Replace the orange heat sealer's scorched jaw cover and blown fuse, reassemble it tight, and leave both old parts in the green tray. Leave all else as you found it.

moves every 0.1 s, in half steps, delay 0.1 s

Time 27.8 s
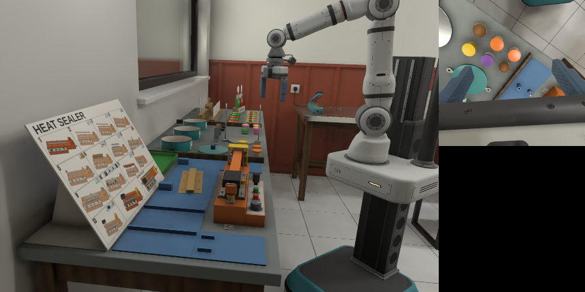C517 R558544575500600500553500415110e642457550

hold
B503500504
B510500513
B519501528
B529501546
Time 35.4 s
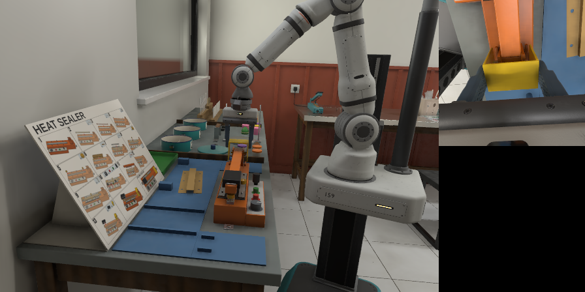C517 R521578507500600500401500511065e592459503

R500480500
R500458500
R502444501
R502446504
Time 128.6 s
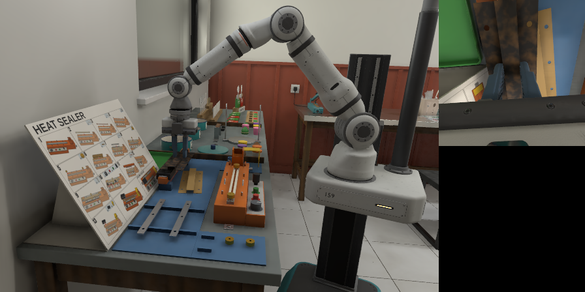C517 R472588513500600499599500488022e551480508

R503502592
R499504566
R492504551
R474504542
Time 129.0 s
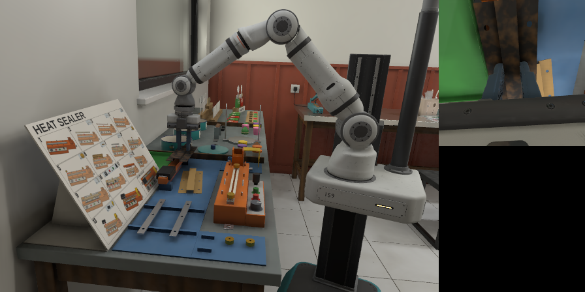C517 R472588531500600499599500488022e550482515

R441506531
R412514521
R393526515
R396532510
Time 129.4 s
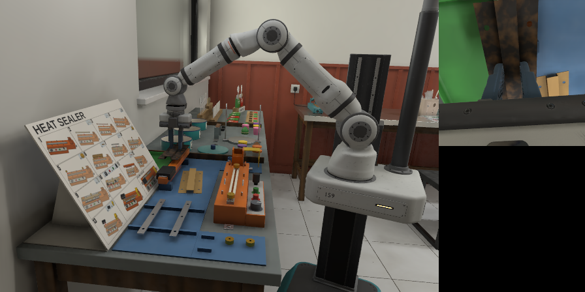C517 R459590537501600500599499488022e539495519

R418532506
R450524504
R478512502
hold
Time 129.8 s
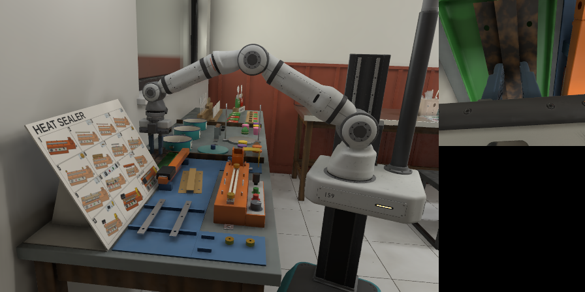C517 R444596539501600500599499488022e530508520

hold
hold
hold
R502512501
R502526501
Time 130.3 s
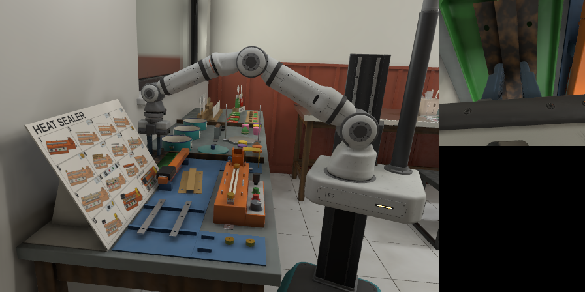C517 R444596539500600500599500488022e530508520

R502532501
R503528499
R503520499
R500514500
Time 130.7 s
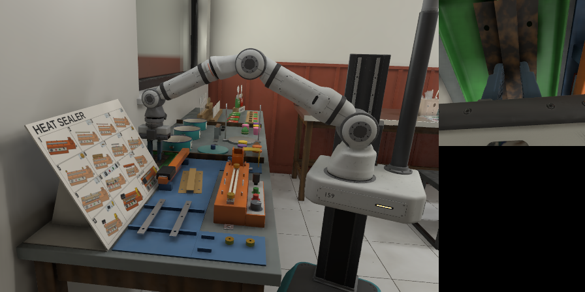C517 R445603539500600500599500488022e529510520

hold
hold
R500504500500500500510
R500504500500500500509
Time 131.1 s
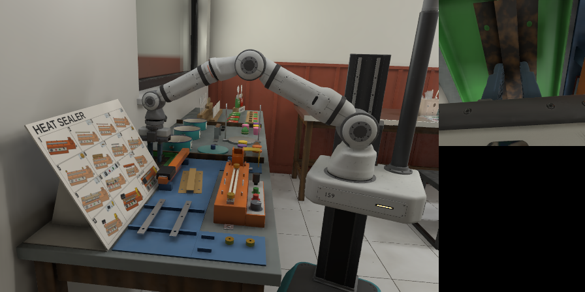C517 R444603539500600500599500488022e529510520

hold
hold
hold
hold
R502478497
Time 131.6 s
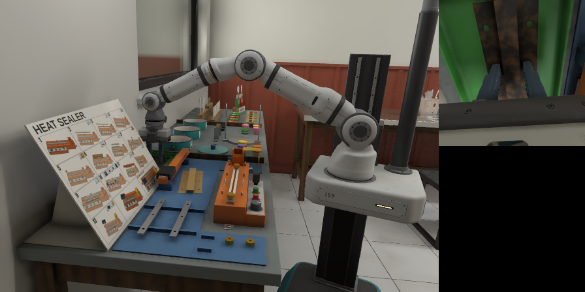C517 R444604539500600500599500488031e529511520

R509456492500498500503
R530448471500496500500
R552458449500494500500
R571466428500492500500
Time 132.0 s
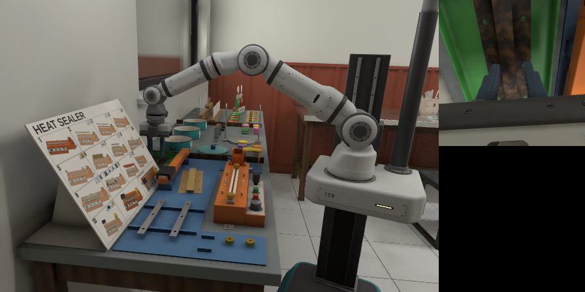C517 R448596535500600500599500490034e534500517

R584474417500492500500
R592486412500490500500
R592494412500490500500
R589500413501490498500
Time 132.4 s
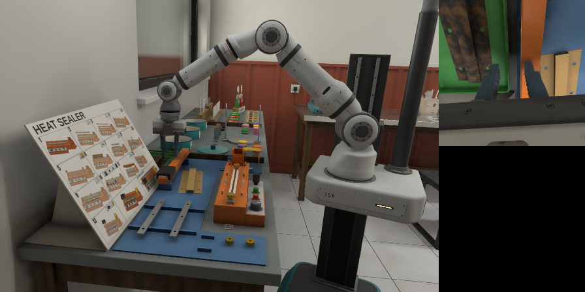C517 R466592517499600500600501496034e547484507

R583504419499492497500
R566508436498494499500
R544512459498496499500
R524508479
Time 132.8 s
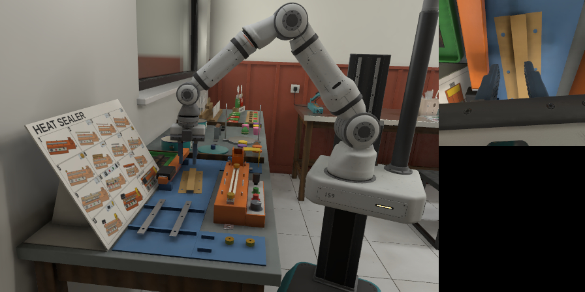C517 R481593502499600500600501502034e555477501

R507504492
hold
hold
hold
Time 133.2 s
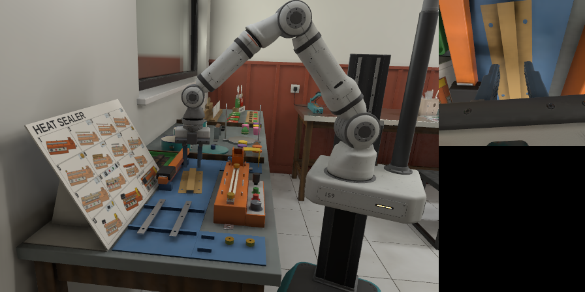C517 R483594500500600500600500502034e555477501

R500516500
R499532497500498500500
R499544497
R499542497
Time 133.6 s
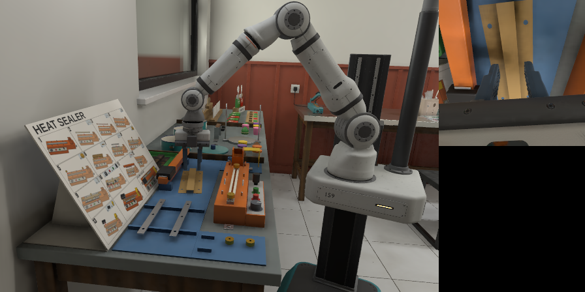C517 R482598500500600500600500503034e552479500

R501534498
R500520500
R500510500
hold
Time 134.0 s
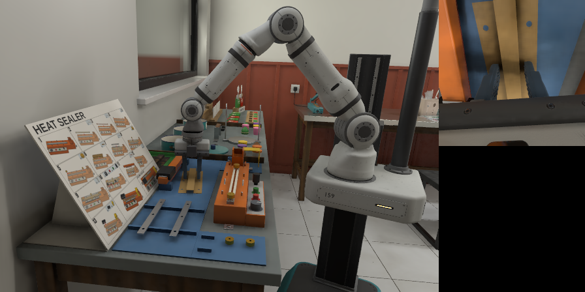C517 R483604500500600500600500503034e550481500

hold
R500498500500500500494
hold
hold
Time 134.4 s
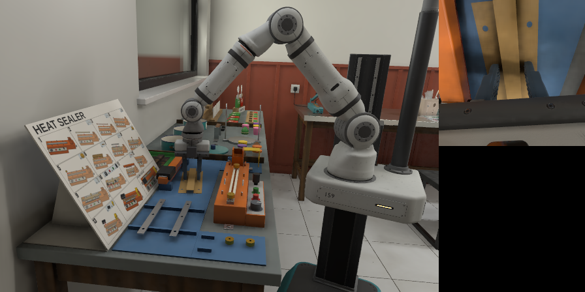C517 R483605500500600500600500503028e550481500

R500500500500500500494
hold
R500500500500500500494
hold
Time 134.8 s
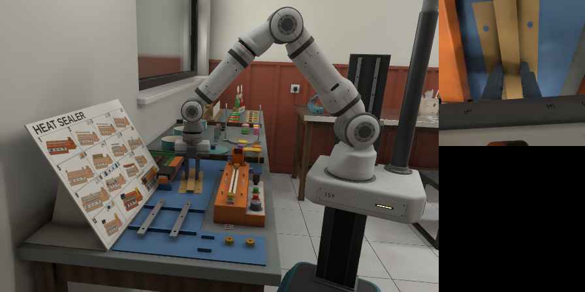C517 R483605500500600500600500503022e550481500

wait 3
R500474500500504500500
R501450498500506500500
R510432490500506500500
R522434478500504500500
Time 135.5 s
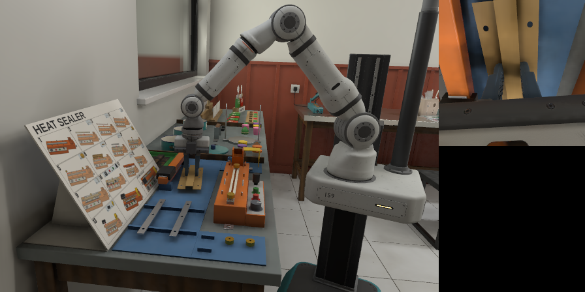C517 R483598500500600500600500500022e555477500

R544446456500504500500
R566464436500506500500
R573474429500506500500
R567480435500506500500
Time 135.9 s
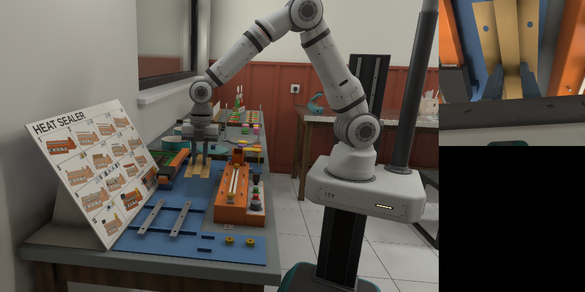C517 R493588489499600500600501496022e567469495

R548486452498504499500
R533492466499504497500
R533494466499504497500
R544494456500504500500
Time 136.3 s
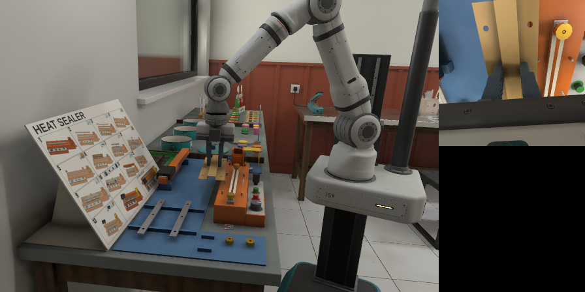C517 R502585479500600500600500493022e573466492

R558496443500506500500
R561500441500506500500
R547508453498504499500
R527514474498502499500
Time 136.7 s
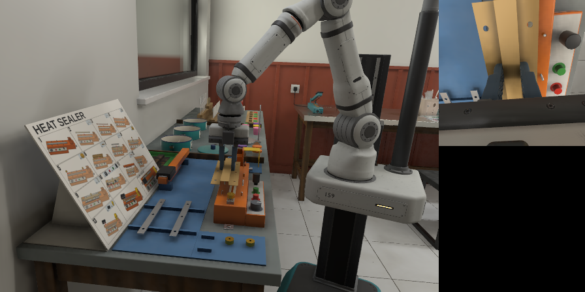C517 R514585468500600501599500489022e580464489

R510512490
hold
hold
hold
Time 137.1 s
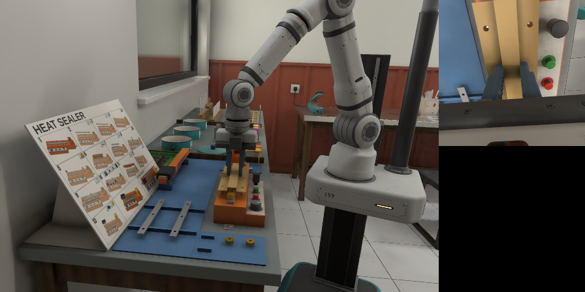C517 R516587465500600500599500489022e580464488

R500510500
R500518500
R500522500
R500518500
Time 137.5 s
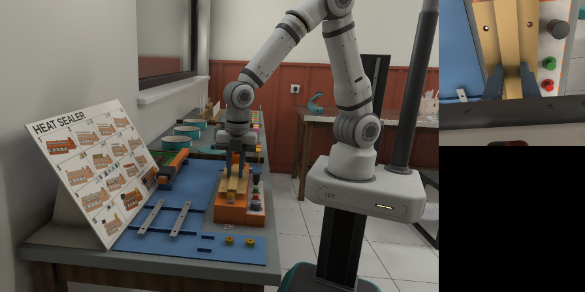C517 R516589465500600500599500489022e578465488

R500516500
R500514500
hold
R500502500
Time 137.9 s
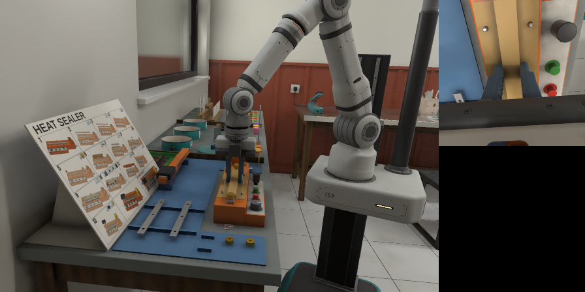C517 R516592465500600500599500489022e576466487

hold
hold
R500502500500500500510
R500502500500500500508
hold
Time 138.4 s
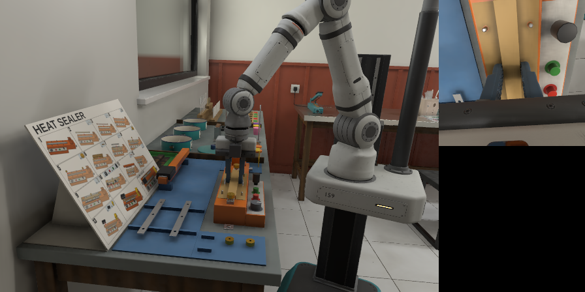C517 R516593465500600500599500489032e576466487

hold
hold
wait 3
R500478500
R498458499
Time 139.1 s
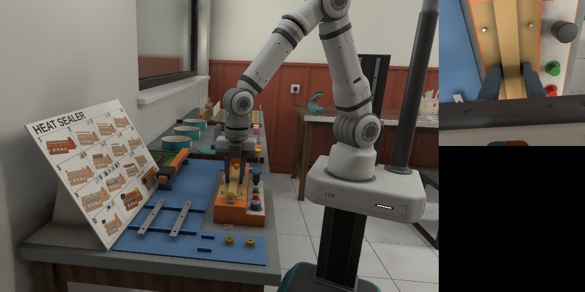C517 R516591465500600500599500489030e577466487

R490456494
R474472485
R447494468
R422512451
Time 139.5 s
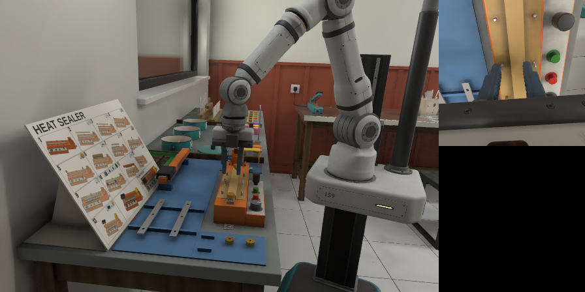C517 R510585462500600500599500489030e576466487

R403524440
R395526433
R393526432
R393526432
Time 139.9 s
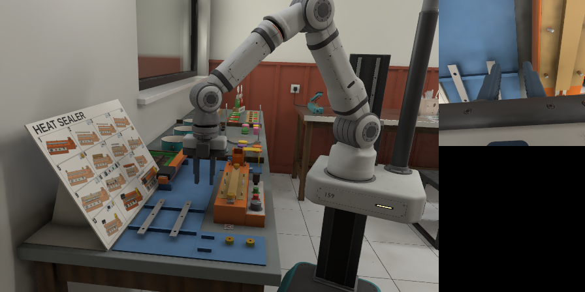C517 R489590449501600500599499489030e559478478

R394526435
R399524438
R420518450
R445512467
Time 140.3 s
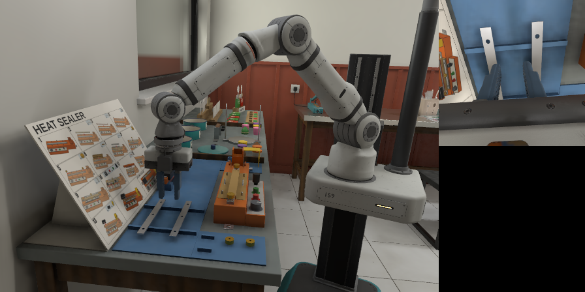C517 R469595437501600500599499489030e545494470

R473504482
hold
R500500500
hold
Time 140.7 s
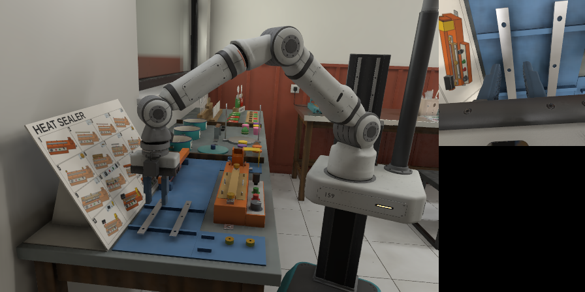C517 R465596435500600500599500489030e542497468

hold
hold
R494516487
R488530477
R489534480
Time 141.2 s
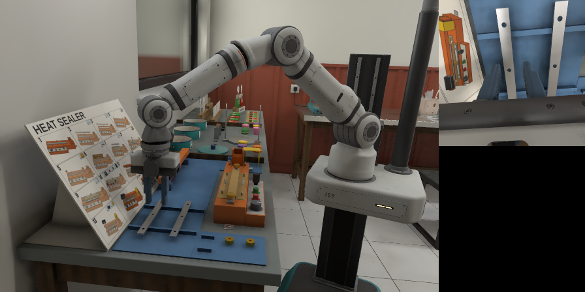C517 R465598433500600500599500489030e541500467

R496526491
hold
R501506498
hold
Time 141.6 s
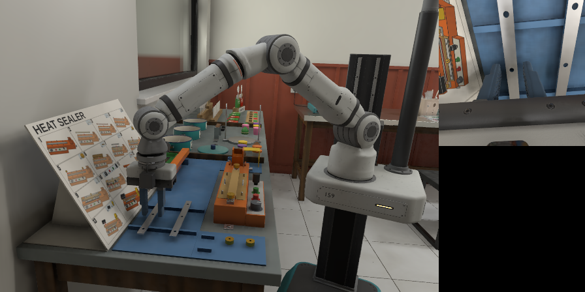C517 R464602432500600500599500489030e540502466

R500500500500500500470
hold
hold
hold
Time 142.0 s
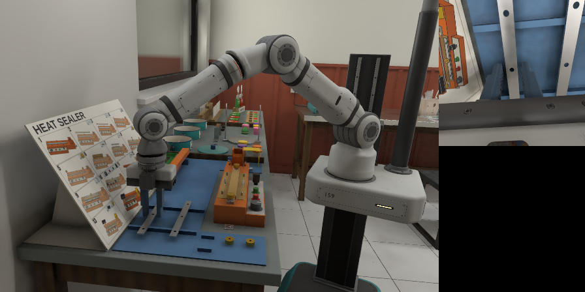C517 R463602431500600500599500489016e540503466

hold
hold
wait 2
R503478502
R509458508
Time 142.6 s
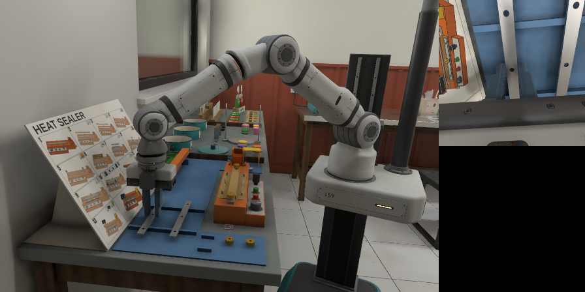C517 R464601431500600500599500489016e540502466

R531454522
R557468542
R582474558
R598472570
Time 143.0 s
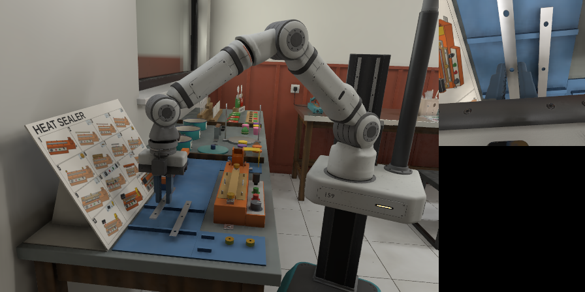C517 R474594439500600500599500489016e549489471

R606472576
R608472577
R605476574
R598480570
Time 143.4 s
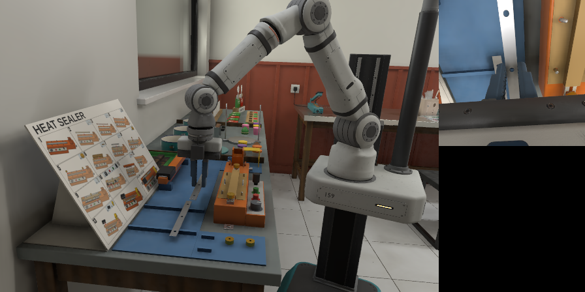C517 R497588454500600500599500489016e565472481

R577490555
R552498539
R526502519
hold
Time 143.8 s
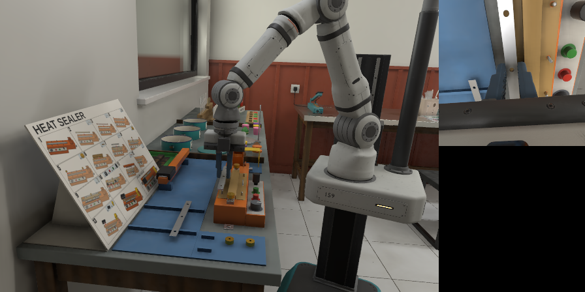C517 R509587463500600500599500489016e574467486

R500500500
hold
hold
R500508500
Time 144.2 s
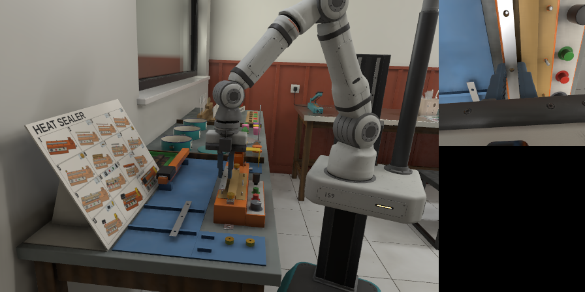C517 R509588463500600500599500489016e574467486

R500516500499500497500
R500516500499500486500
R499508502497500473500
R500504500496500466500
